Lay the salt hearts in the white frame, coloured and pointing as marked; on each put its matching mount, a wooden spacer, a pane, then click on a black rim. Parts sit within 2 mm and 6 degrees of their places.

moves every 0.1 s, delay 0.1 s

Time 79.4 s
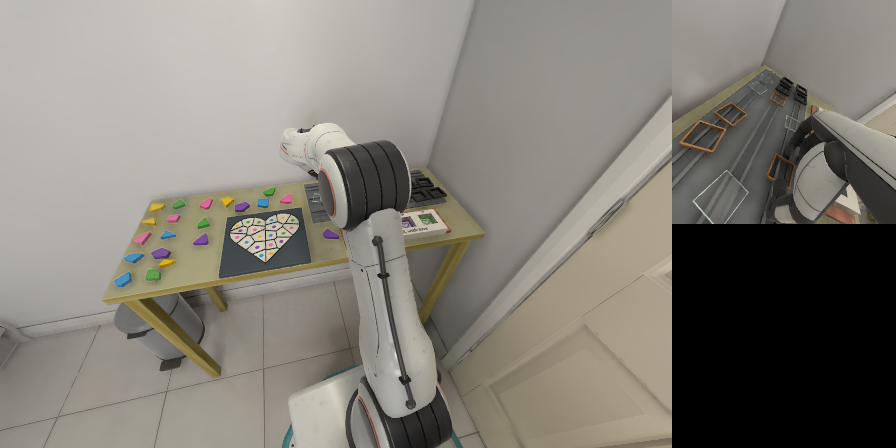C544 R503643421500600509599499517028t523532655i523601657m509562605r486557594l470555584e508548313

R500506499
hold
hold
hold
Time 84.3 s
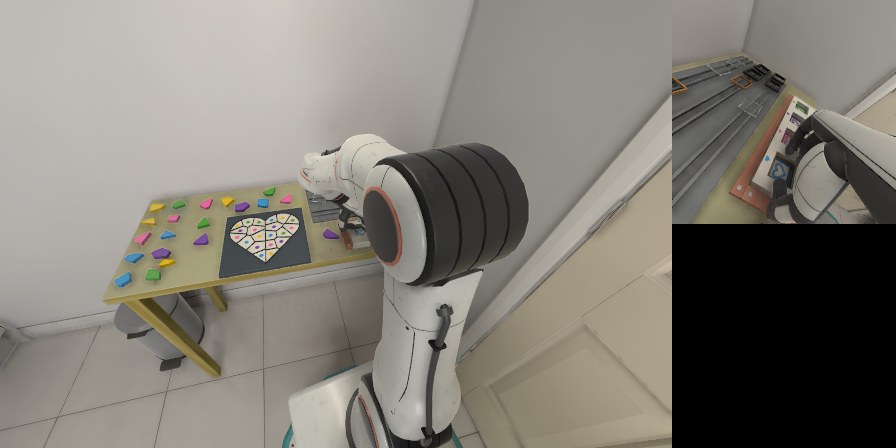C544 R519643391499600509597499523029t523532655i524601657m509562603r486558590l470555582e520535285

Rl500500502
Rm500500501r500499502
hold
R500497501
R499491505500499500500
R496489513
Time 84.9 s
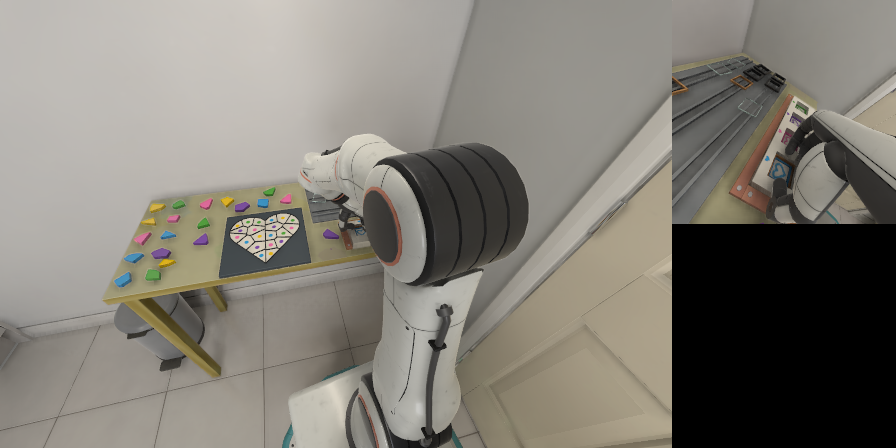C544 R519643391499600509597499523029t523532655i524601657m509562605r486557594l469555585e520535285

R491491524500498500500
R487495534500497500500
R484498542500496500500
R482499546501496500500
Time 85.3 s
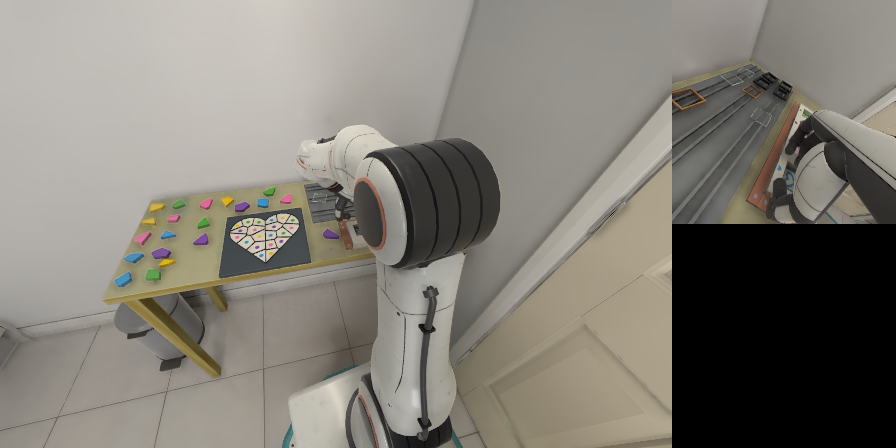C544 R515639401499600508597499526029t523532655i524601657m509562605r486557594l469555585e518536292

R481499549501496500500
R482499548501496501500
R482500548501495501500
R482499548502495501500
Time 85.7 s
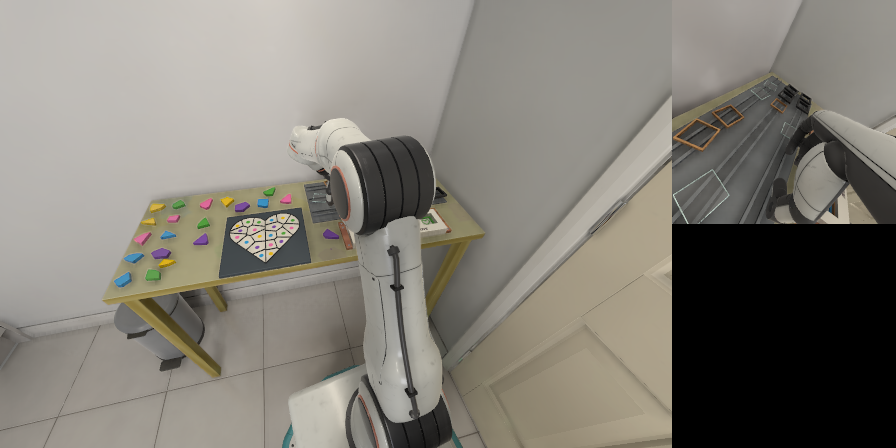C544 R507639421499600507595499531029t523532655i524601657m509562605r486557594l469555585e512544309

R482499548502495500500
R483499546502496500500
R483500543502496501500
R485501538502496501500
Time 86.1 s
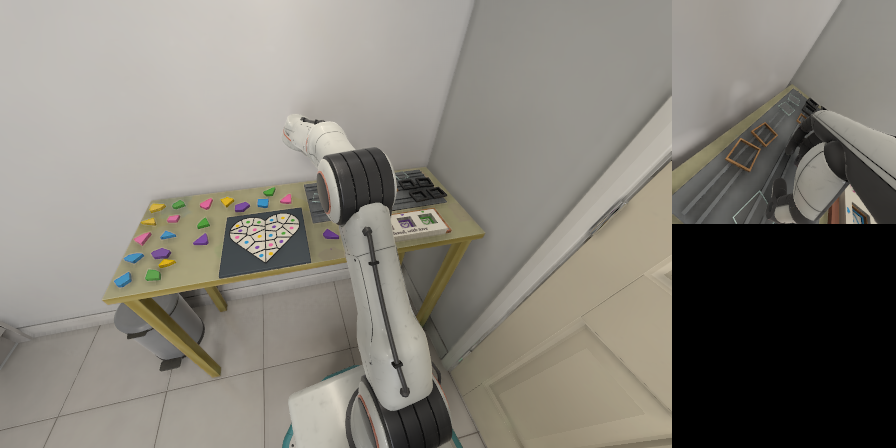C544 R499639441498600507593499537029t523532655i524601657m509562605r486557594l469555585e506556324

R488503531502497501500
R492505522501498501500
R496507513
R499506506
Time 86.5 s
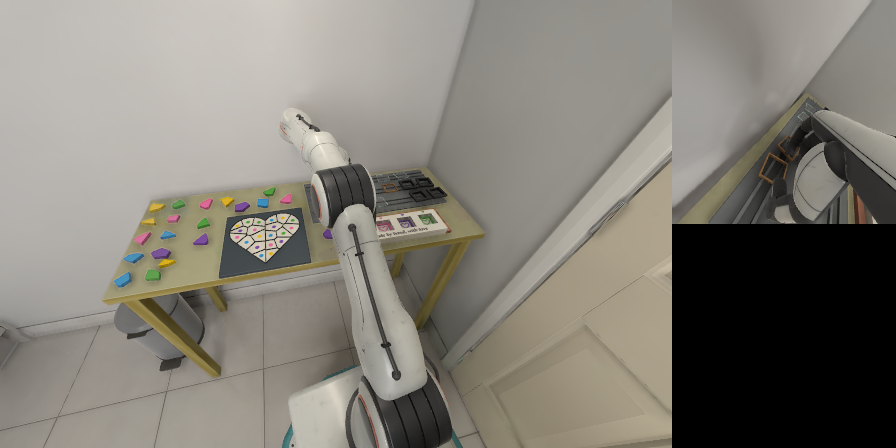C544 R493641455498600507591499541029t523532655i524601657m509562605r486557594l469555585e502569335

hold
hold
R500499499
hold
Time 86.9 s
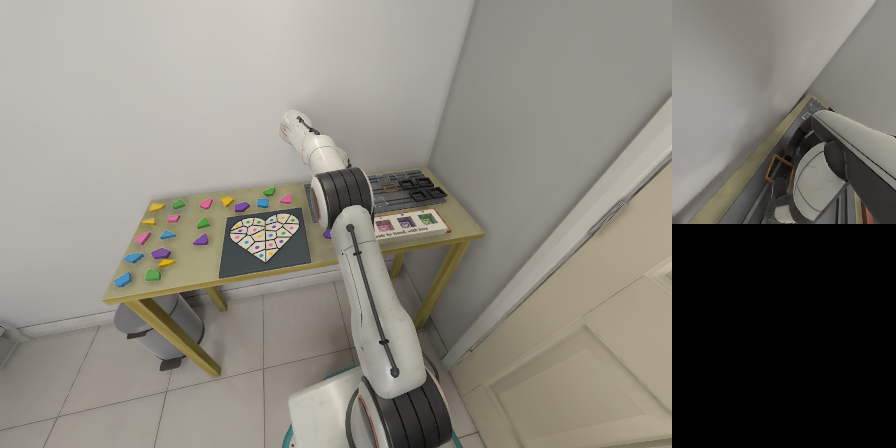C544 R493643457497600508591499542029t523532655i524601657m509562605r486557594l469555585e502571336

R500502499
R499506499
R499507499
R499506499
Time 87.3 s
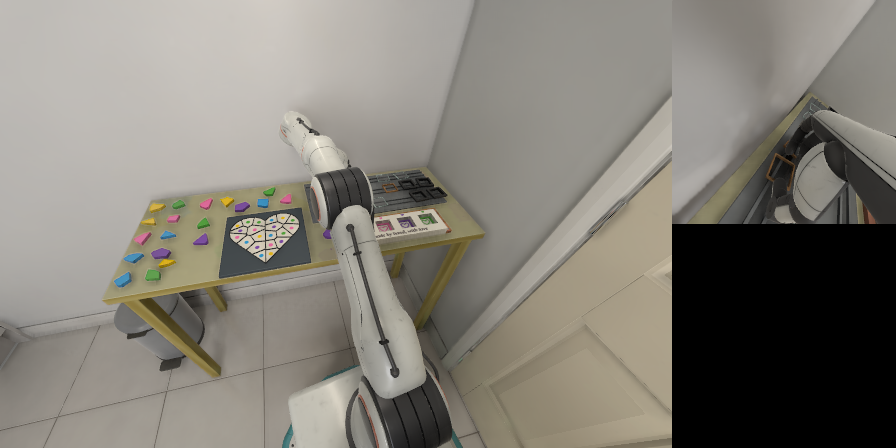C544 R493644457497600508591500541029t523532655i524601657m509562605r486557594l469555585e502571336

R500504499
hold
hold
hold
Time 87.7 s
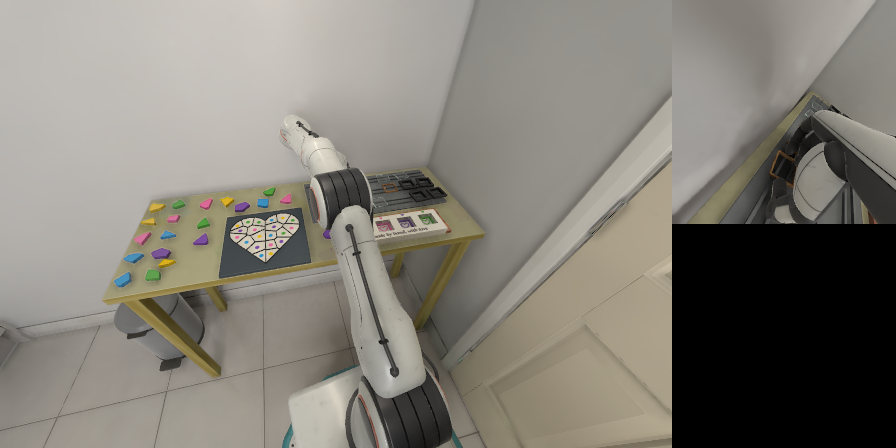C544 R492646457497600508591499542029t523532655i524601657m509562605r486557594l469555585e502572336

hold
hold
R501498499
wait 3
Rt501508500i500495500
hold
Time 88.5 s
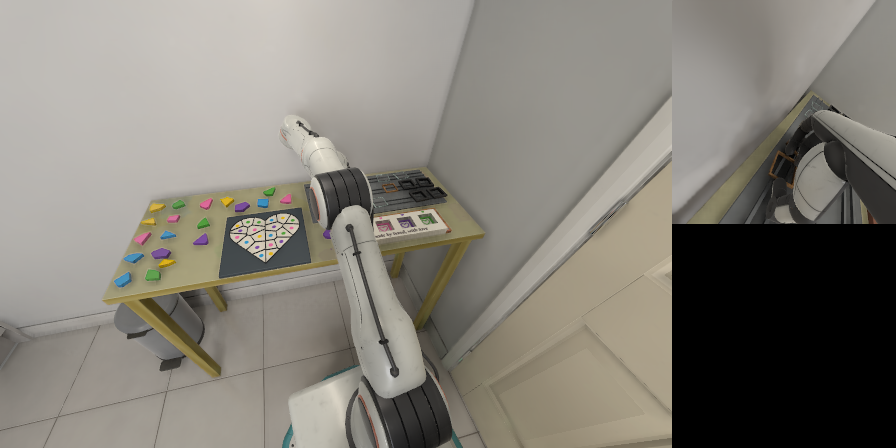C544 R492646457497600508591499542029t523532655i524601657m509562605r486557594l469555585e502571336

R501499499i500495500
Rt500500499i501498499r500500499l501500499
Rt500501498i501497498m500500496r500501497l501501497
Rr500500496l501501496
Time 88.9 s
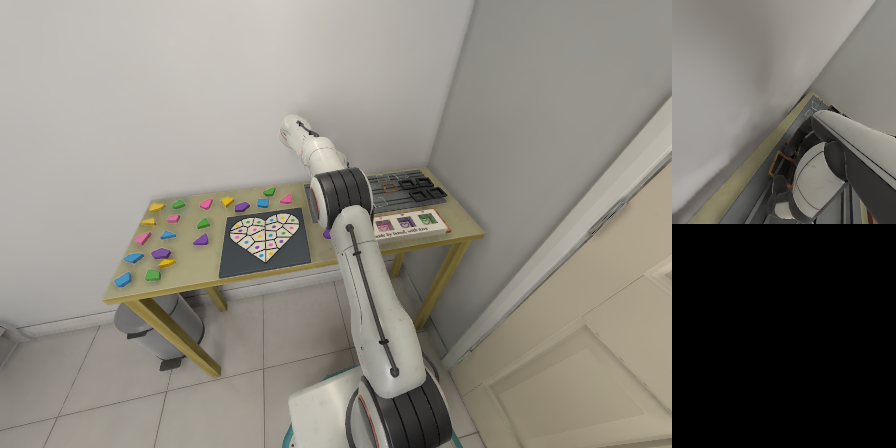C544 R493646457497600508591499542024t524536655i523599657m509562605r486557594l470555585e502571336

Rt500503499i500497499m500500495r500500496l501500496
Rm500500496r500501496l500501497
hold
hold
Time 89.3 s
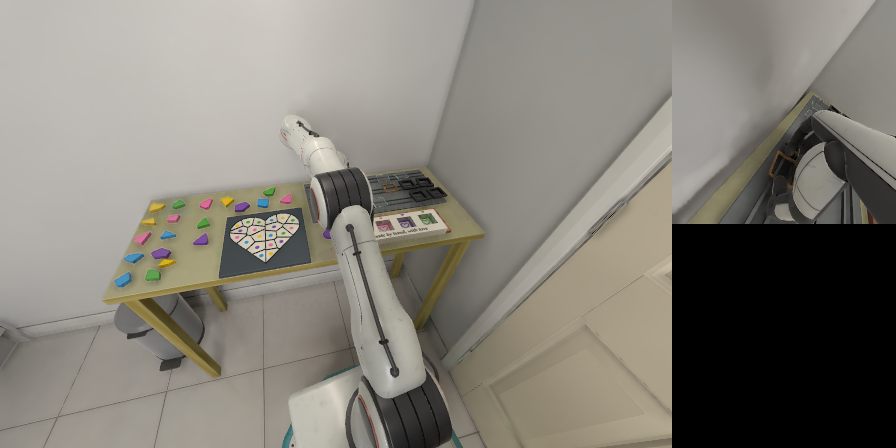C544 R493646457497600508591499542024t524535654i524599656m509562599r486557588l470556580e502571336

R501493498
R503486496
R508481489500501500500
R514482480500502500500
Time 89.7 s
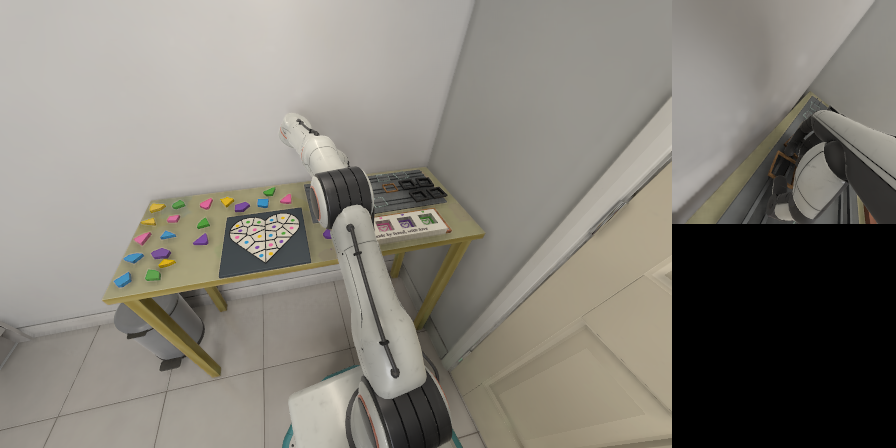C544 R493644456497600508591499542024t524535654i524599656m509562598r486558587l470557579e502570335

R522486469500503500500m500500499r500501499l501500499
R527492462500503500500
R529496460500503500500
R529498458500504499500
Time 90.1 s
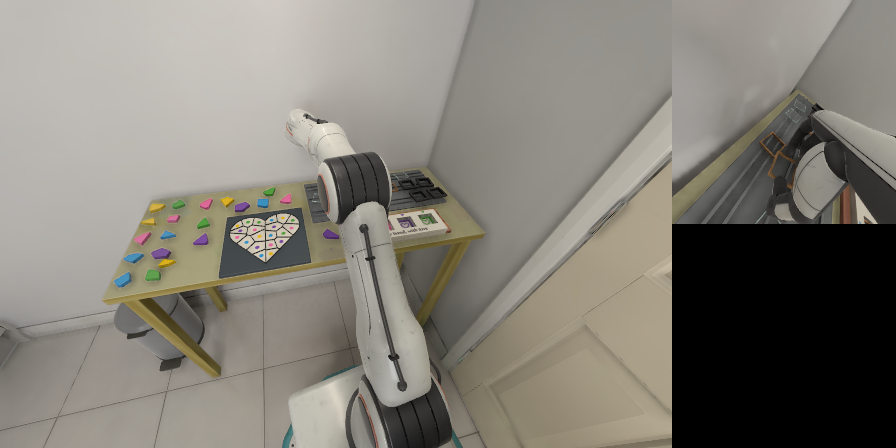C544 R502638444497600509592499538024t524535654i524599656m509562597r486559587l470557578e507556325

R530499458499504499500
R529499459499504500500
R530499459499504500500
R529499459499504499500
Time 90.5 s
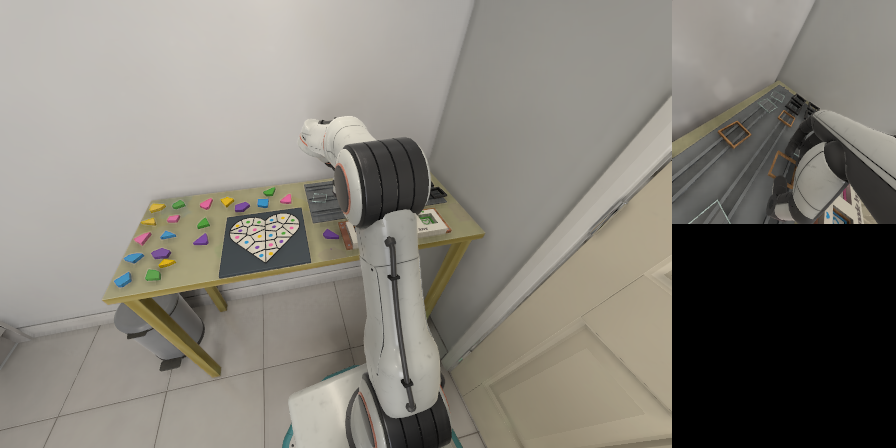C544 R514638427497599510594499533024t524535654i524599656m509562597r486559586l470557578e514544310

R529499459498504499500
R529499459499504500500
R528500462499504500500
R525500465499504499500
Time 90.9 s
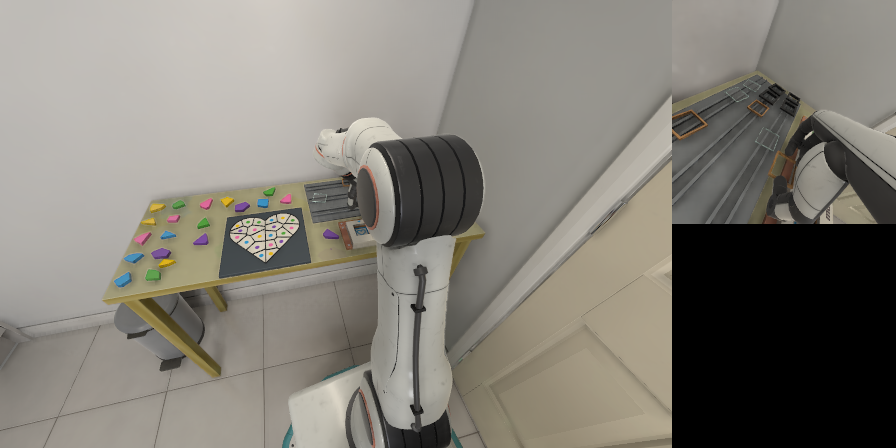C544 R527638410498599510596499528024t524535654i524599656m509562597r486559586l470557578e520537295

R521501470499503499500
R516503477499502499500
R511505485
R506506492499501500500
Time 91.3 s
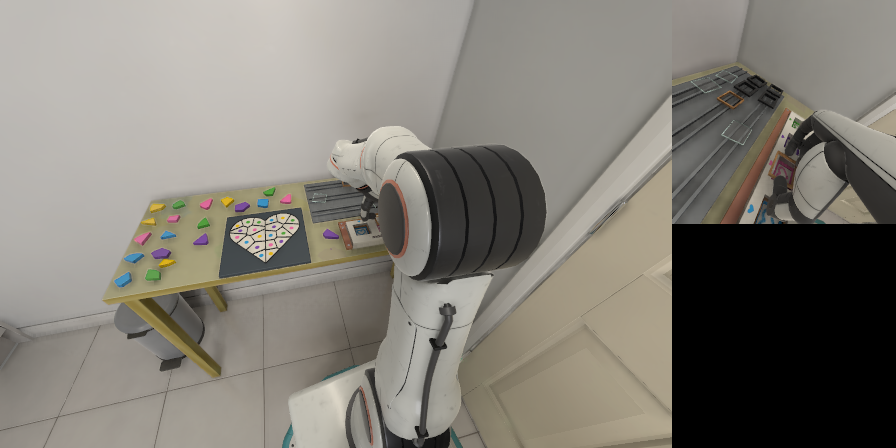C544 R536639397499599510597499524024t524535654i524599656m509562597r486559586l470557578e523534285

R502504497499501500500
hold
hold
hold
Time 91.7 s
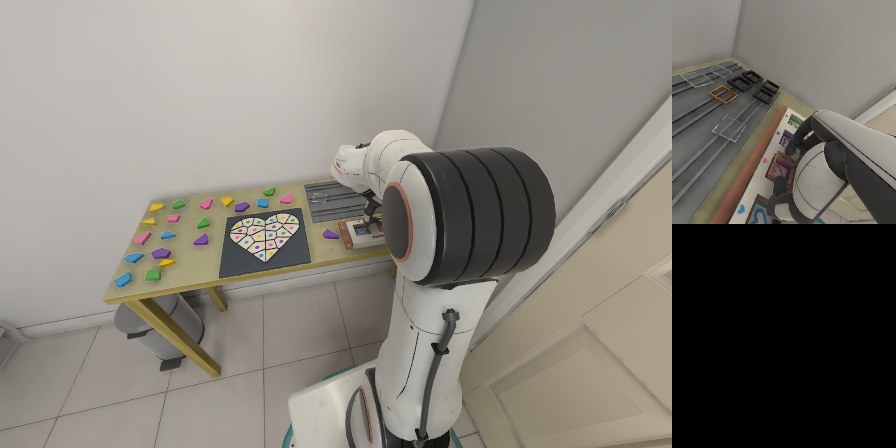C544 R538641395499600509597499523024t524535654i524599656m509562597r486559586l470557578e523534284

hold
hold
R500500500
hold
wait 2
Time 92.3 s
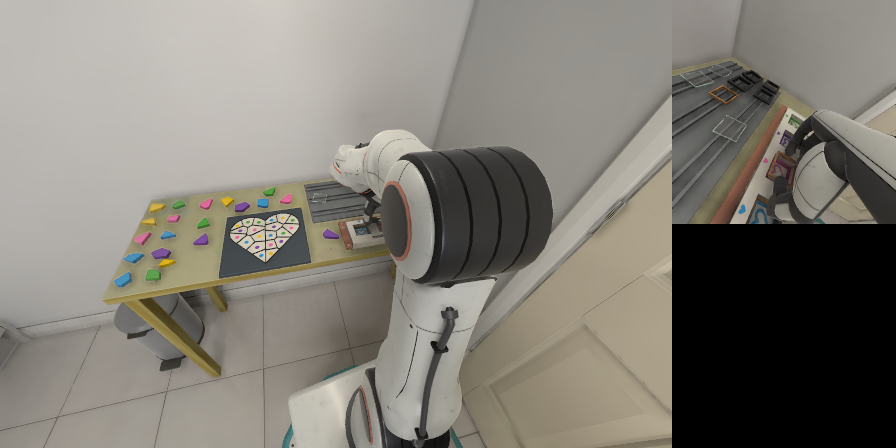C544 R538641395499600509597499523024t524535654i524599656m509562597r486559586l470557578e523534284

R500502499
R500505499
R500506499
R500504499
hold
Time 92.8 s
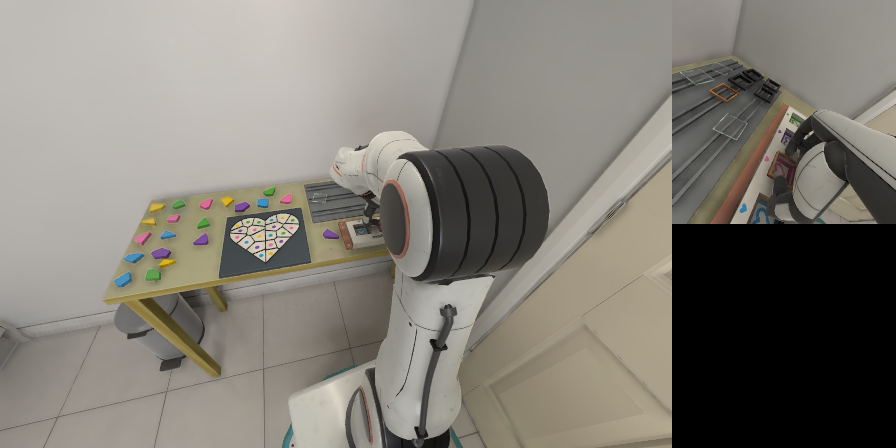C544 R538643395499600509597499523024t524535654i524599656m509562597r486559586l470557578e523534285

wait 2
Rt500501500i500498500
Rt501500500i500499500
Rt500499500i500501500
Rt500498500i500502500
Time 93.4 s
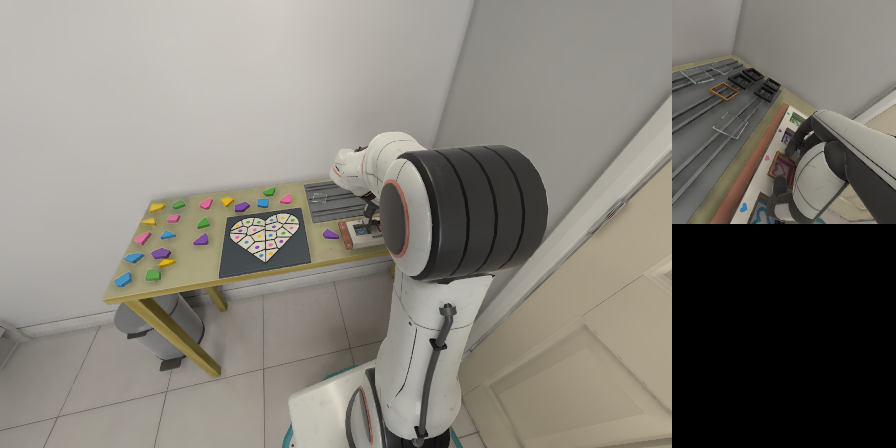C544 R538643395499600509597499523024t524535655i524599657m509562597r486559586l470557578e523534285

Rt499497500i500503500
Rm500500504r500500503l500499502
Rm500500506l500498504
Rm500500506r500500503l500499505
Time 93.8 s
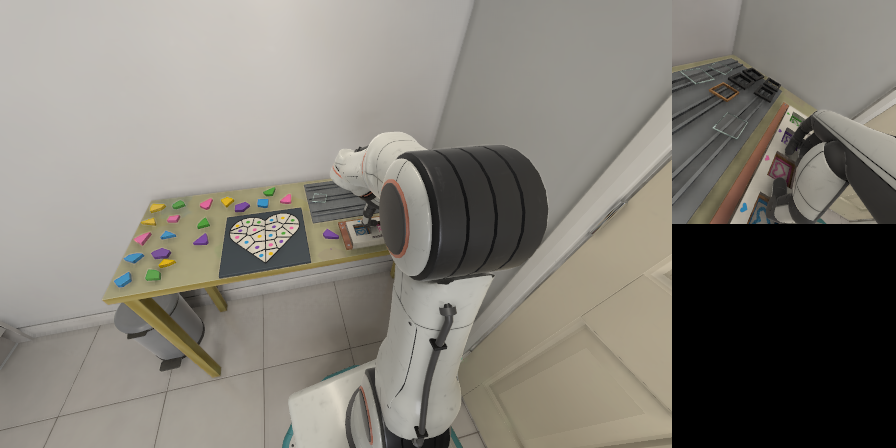C544 R538643395499600509597499523028t524532655i523601657m509562600r486558588l470556579e523534285

Rm500500504r499500503l500500502
Rr499500503l500500502
Rr500499502l501500502
Rr500499502
hold
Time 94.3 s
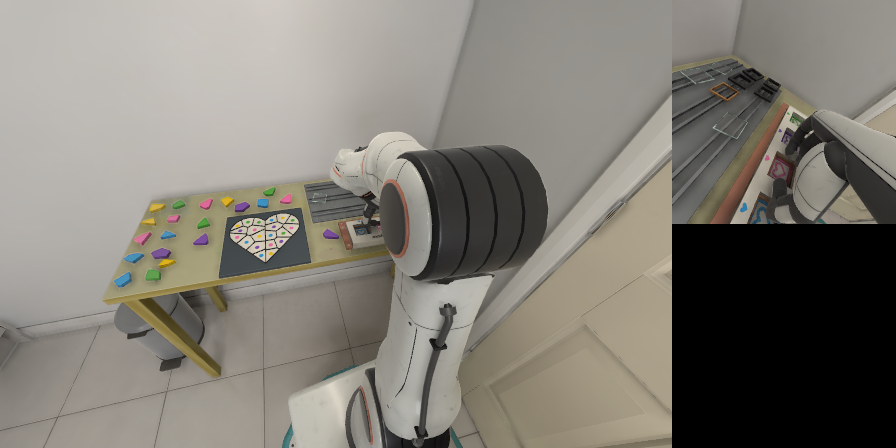C544 R538643395499600509597499523029t523532655i523602657m509562605r486558593l470556584e523534285

R500497502500498500500
R498491505500496500500
R494489513500492500500
R489491524500485500500
R486496534500478500500
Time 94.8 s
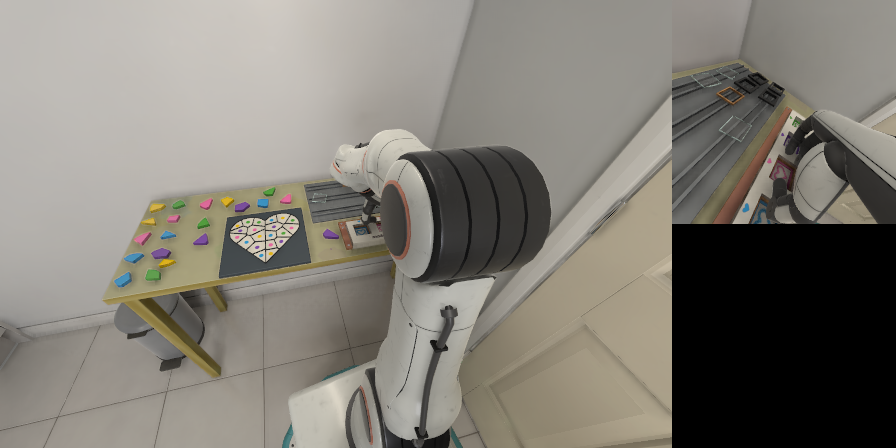C544 R536640398498600509596499529029t523532655i523602657m509562605r486557593l470556585e523534285

R483497541501474500500
R481499544501472501500
R481499545501471501500
R481499546501471501500
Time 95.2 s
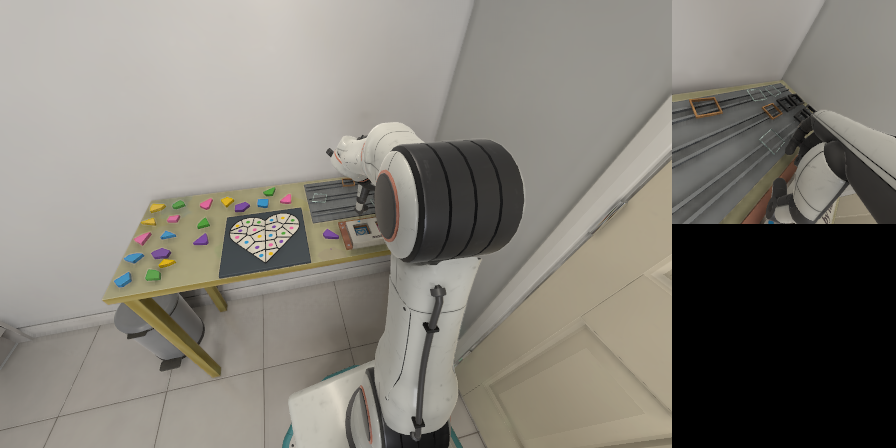C544 R529639414496600506579499562029t523532655i523602657m509562605r486557593l470556585e523536291

R481498545502471501500
R483498544502473501500
R484498541502474501500
R485499539502476501500
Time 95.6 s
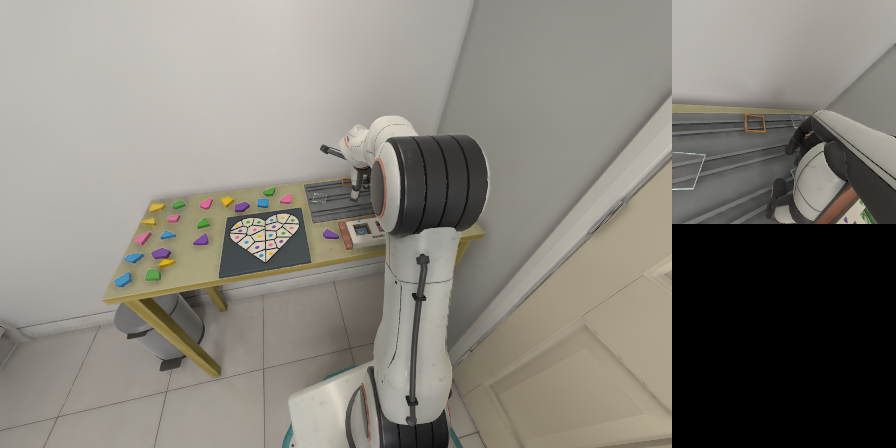C544 R520639433494600503546500589029t523532655i523602657m509562605r486557593l470556585e523540303

R485499538503476502500
R485500536502477502500
R488502533502480501500
R489504528502483501500
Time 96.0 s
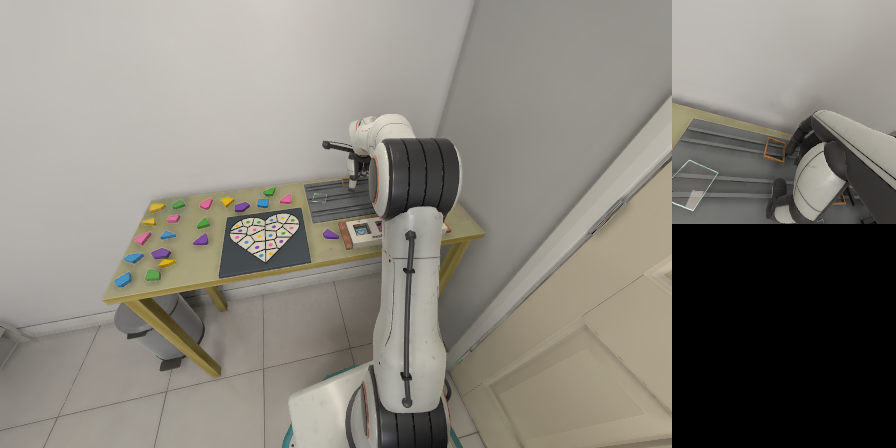C544 R513639450493600500511501599029t523532655i523602657m509562605r486557593l470556585e524547316

R492507518502488502500
R496508509501493502500
R499506503
hold
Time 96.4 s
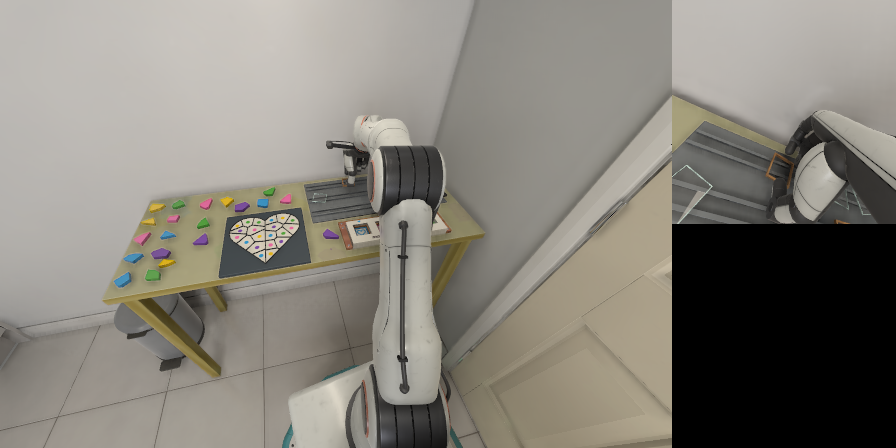C544 R509642458492600499492500600029t523532655i523602657m509562605r486557593l470556585e525554325

hold
hold
R501503500501500500500
R502507501
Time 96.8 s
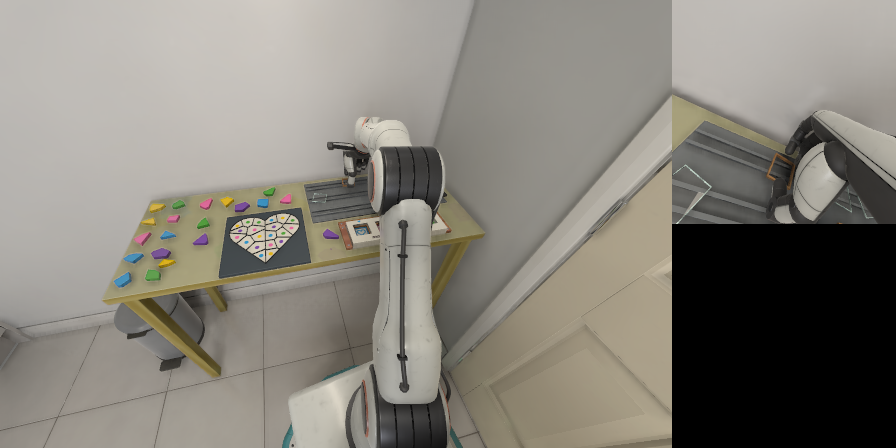C544 R509643459491600500492499600029t523532655i523602657m509562605r486557593l470556585e525555326

R501508500
R500505499
hold
hold
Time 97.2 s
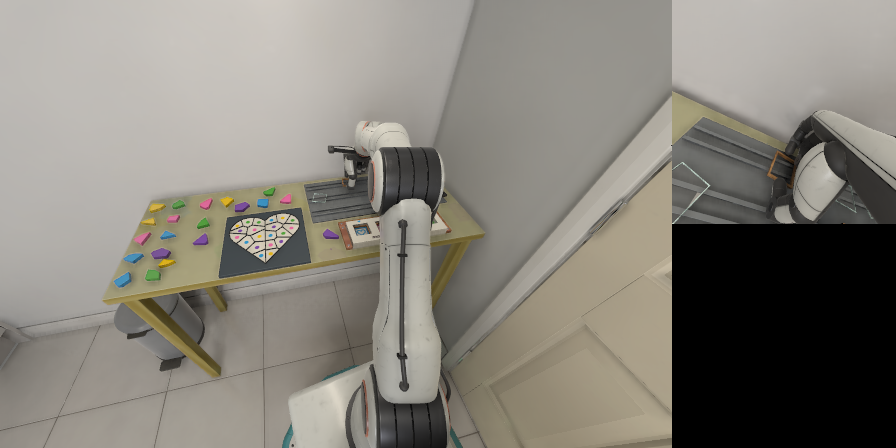C544 R510646459491600500492499600029t523532655i523602657m509562605r486557593l470556585e525555326

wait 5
Rt501508500i501495500
hold
Ri500495500
Rt500500499i500497498
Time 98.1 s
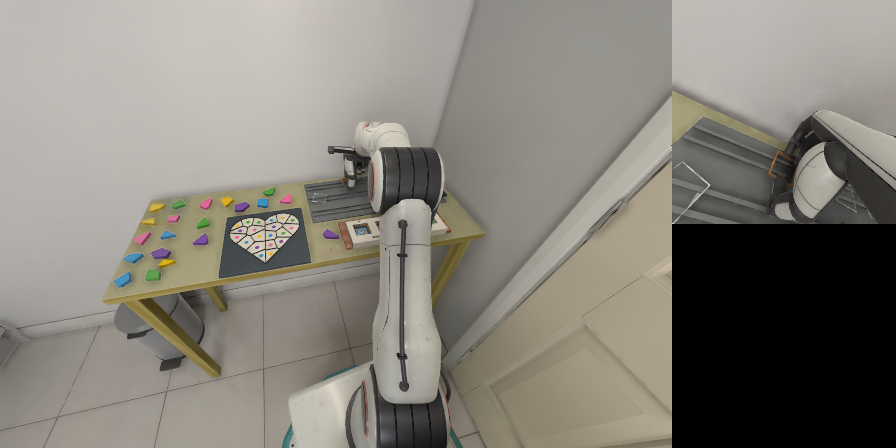C544 R510646459491600500492499600023t524536655i524599657m509562605r486557593l470556585e525555326

R500499499t499501499m500500497r500500497l500500497
Rm500500495r500500496l500500496
Rt500503499r500500496
Rm500500496r500501496l501501497
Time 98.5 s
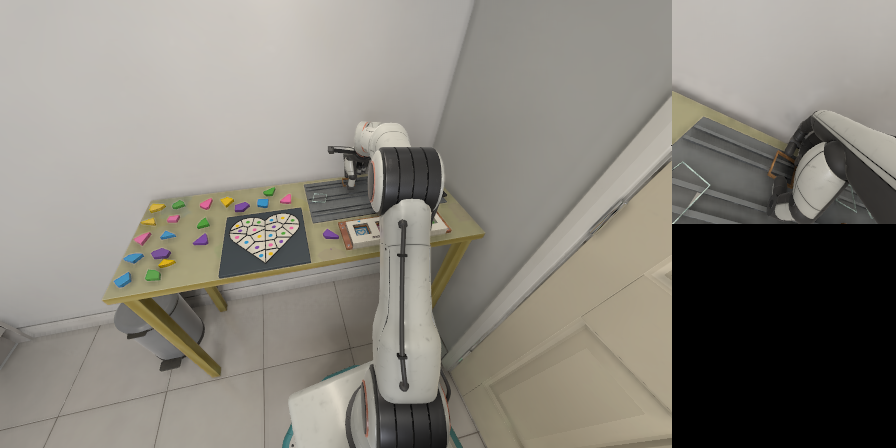C544 R510646459491600500492499600024t523535655i524599656m509562602r486557591l470556582e525555326

hold
hold
R501492498
R502485496
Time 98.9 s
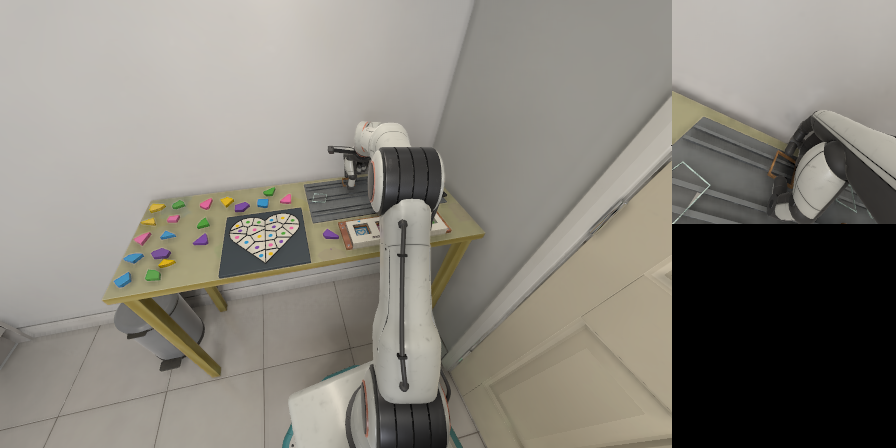C544 R510646459491600500492499600024t524535655i524599656m509562598r486558587l470557579e525555326

R508481489500499500500
R514483479m500500499r500501499l500500499
R522486470500498500500
R528492463500497500500
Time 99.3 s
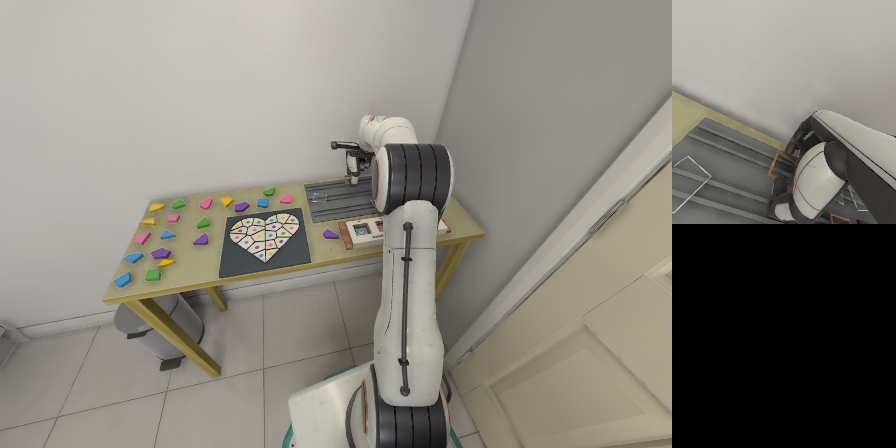C544 R513640454491600501491499600024t524535655i524599656m509562598r486558587l470557579e527551321

R530497460499497500500
R530499459499497500500
R530499459499497500500
R531499459
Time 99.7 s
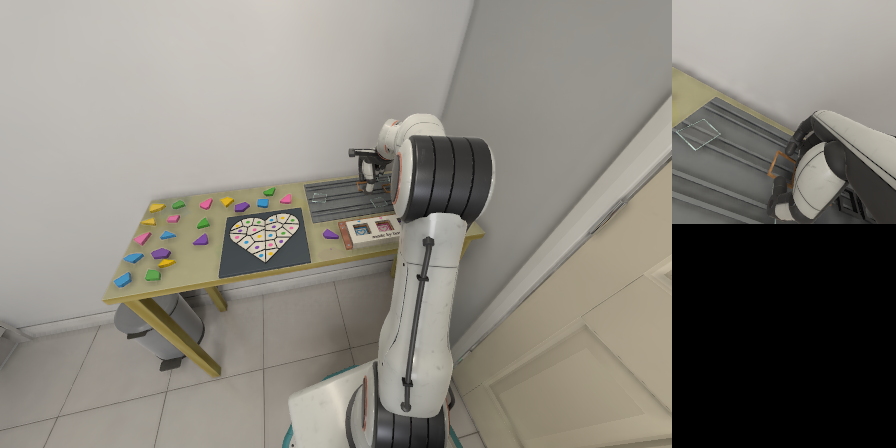C544 R525638438492600501486498599024t524535655i524599656m509562597r486559586l469557578e531543308

R531500459498497500500
R531500459498497500500
R531500458499497500500
R530499459499497500500
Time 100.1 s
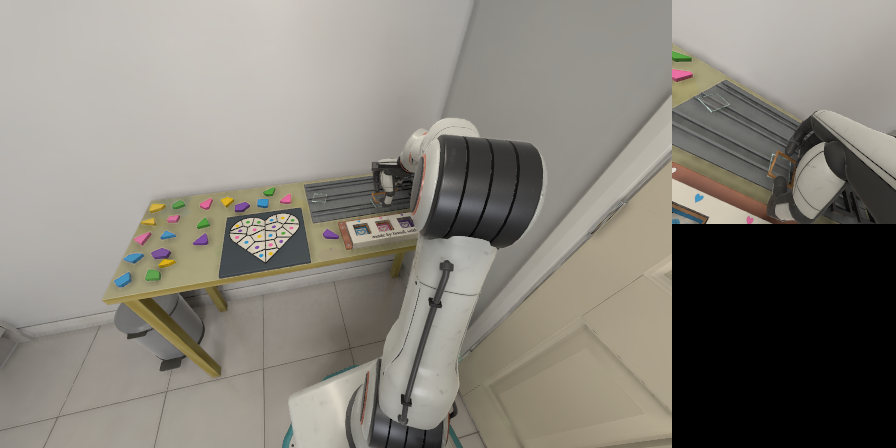C544 R538638421492600501483498598024t524535655i524599656m509562597r486559586l469557578e533537295

R528500462498497500500
R526501465498497500500
R521503471
R517504477
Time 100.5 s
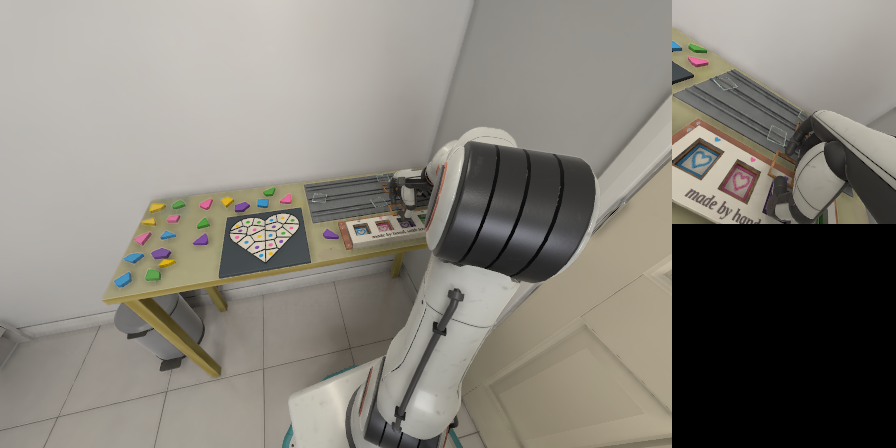C544 R551638405491600501479498598024t524535655i524599656m509562597r486559586l469557578e533535285

R511506485498499500500
R506506491
R503505496499499500500
hold
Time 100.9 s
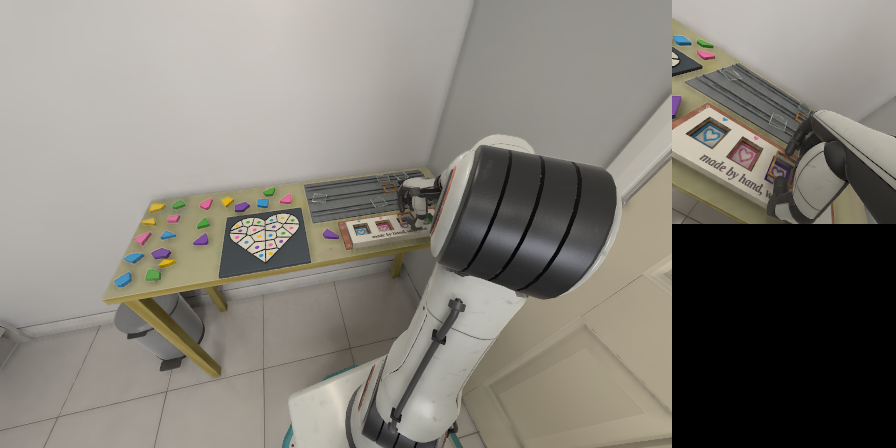C544 R556640398491600499478499597024t524535655i524599656m509562597r486559586l469557578e533534283

hold
hold
hold
hold
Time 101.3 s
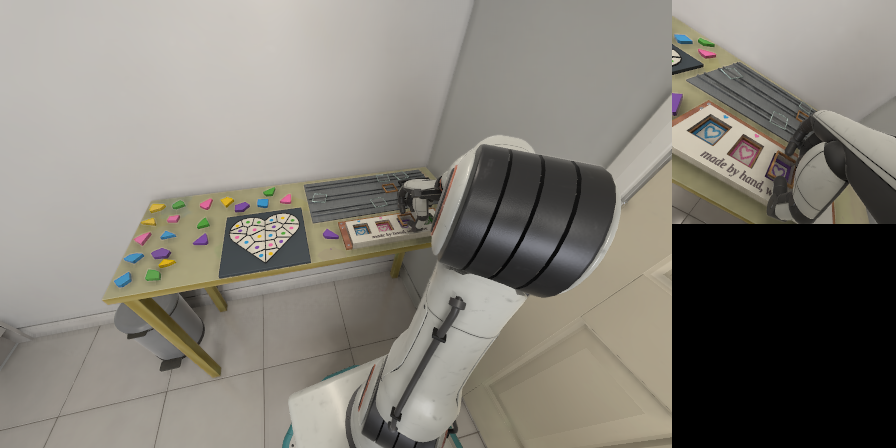C544 R556641398491600499477499597024t524535655i524599656m509562597r486559586l469557578e534534283

R499500500
hold
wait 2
R500502499
R500505499
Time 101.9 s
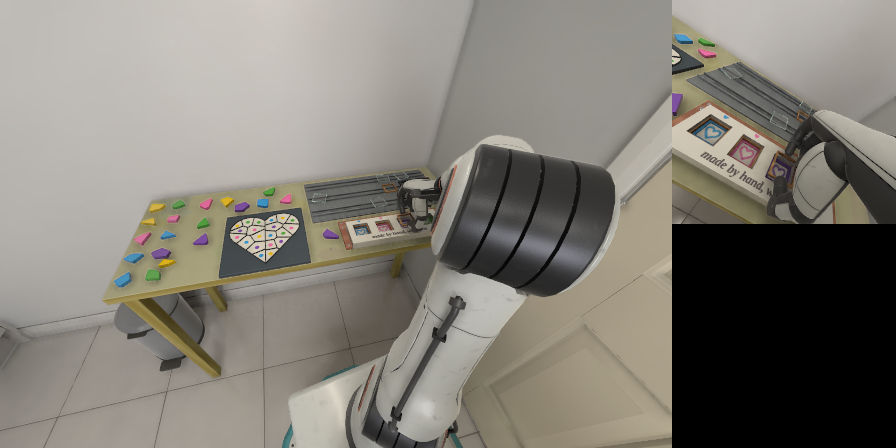C544 R556641398491600499477499597024t524535655i524599656m509562597r486559586l469557578e534534283

R500506500
R500505500
hold
hold
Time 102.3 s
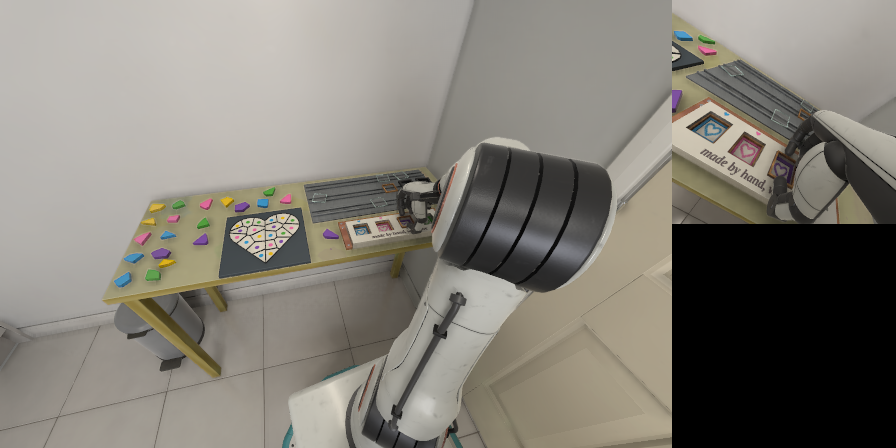C544 R556644398491600499477499597024t524535655i524599656m509562597r486559586l469557578e534535284

hold
Rt500501499i500499500
Rt500501500i500499500
Rt500499500i500501500
Rt500498500i500502500
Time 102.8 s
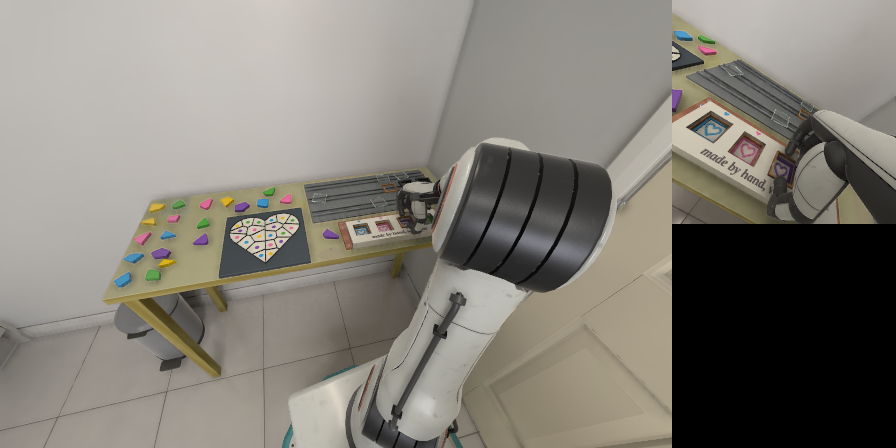C544 R556644398491600499477499597024t524535655i524599656m509562597r486559586l469557578e534535284

Rt500497500i500503501
Ri500501500m500500504r500500503l500500502
Rm500500506l501498504
Rm500500506r500500503
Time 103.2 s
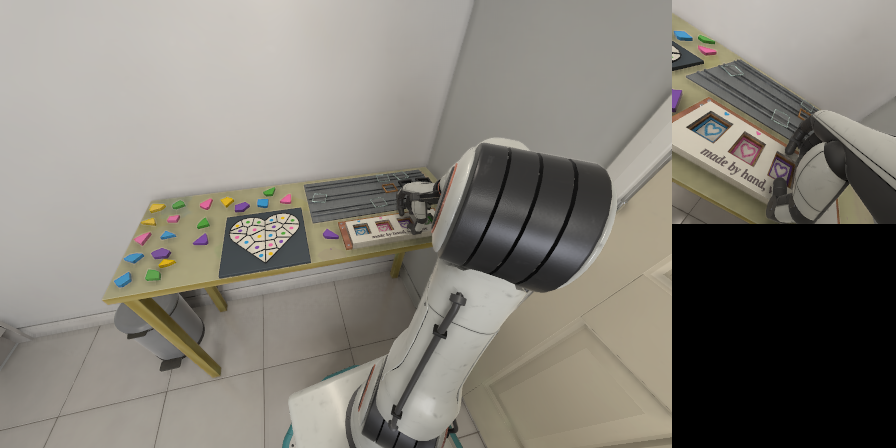C544 R556643398491600499477499597028t524532655i524601657m509562600r486559588l469557580e534535284

Rm500500504r500500503l500500502
Rr500500503l500500502
Rl500500502
Rr500499502
hold
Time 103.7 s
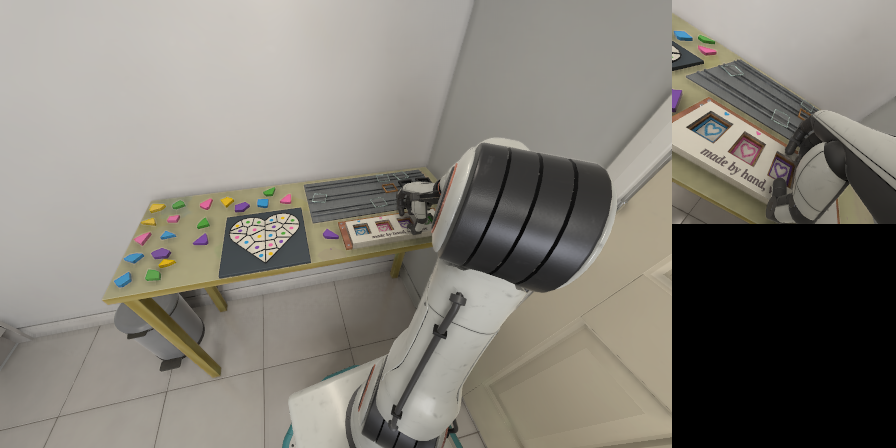C544 R556643398491600499477499597028t524532655i524601656m509562605r486558593l469555584e534535284

R500496501
R499490504
R498488514
R497491527
R496495540500499500500
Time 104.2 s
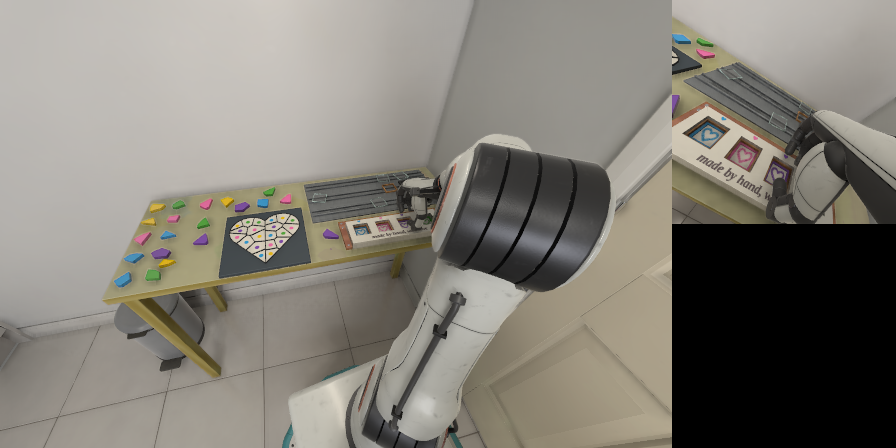C544 R556640401491600499477499597028t524532655i524601656m509562605r486557593l469555584e534535285

R495497548
R494499552
R494500553
R494499552
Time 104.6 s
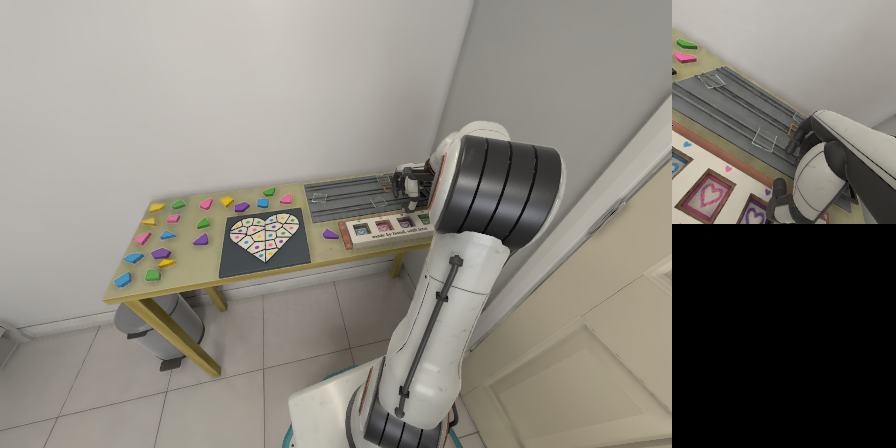C544 R554639421491600498476500597028t524532655i524601656m509562605r486557593l469555584e539540300

R494499550502500500500
R495500545
R496503536
R497505525
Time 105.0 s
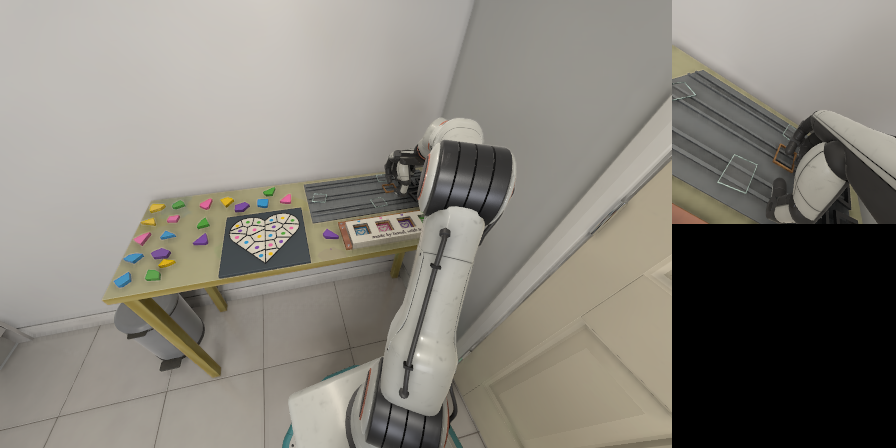C544 R551640442491600497476501597028t524532655i524601656m509562605r486557593l469555584e541550317

R499508514502500500500
R500506505
R500502501
hold
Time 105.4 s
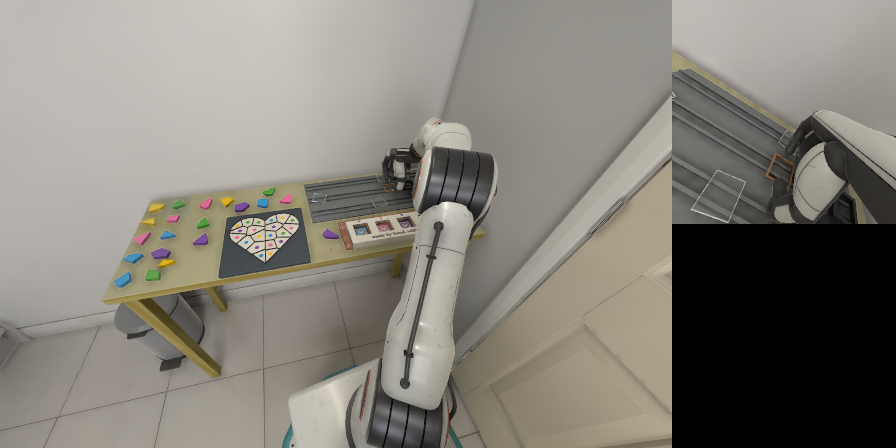C544 R550643449491600498475500597028t524532655i524601656m509562605r486557593l469555584e542555323

hold
hold
hold
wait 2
R500503498
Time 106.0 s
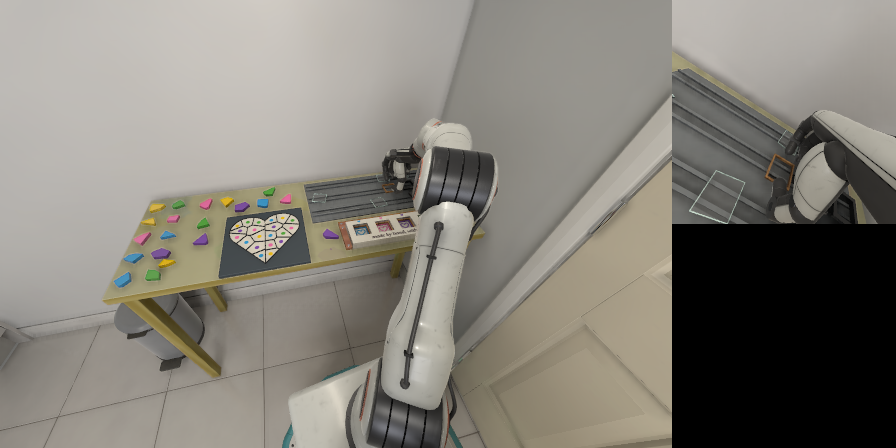C544 R550643450491600499476499597028t524532655i524601656m509562605r486557593l469555584e542554323

R500506498
R500507498500499500500
R500505499
hold
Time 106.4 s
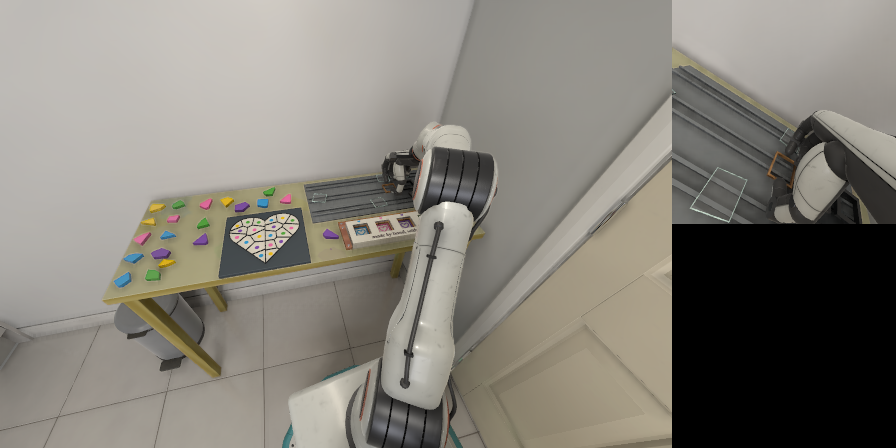C544 R550645449491600499475499597028t524532655i524601656m509562605r486557593l469555584e542555323

hold
hold
Rt500505500i500497500
Rt500508500i500495500
Ri500495500
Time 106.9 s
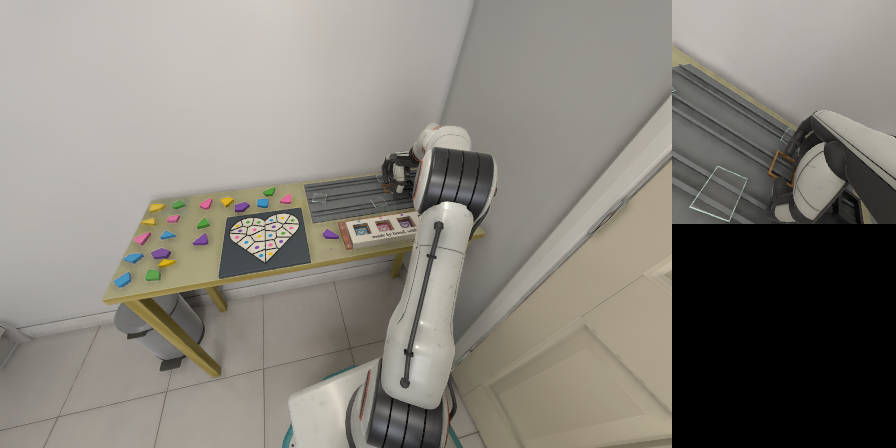C544 R550646449491600499475499597025t524535655i524599656m509562605r486557593l469555584e543555324

Rt500500499i500499499
Rt500501498i501497498m500500498r500500498l501501498
Rt500502499m500500496r500500496l501501497
Rm500500495r500500496l501501496
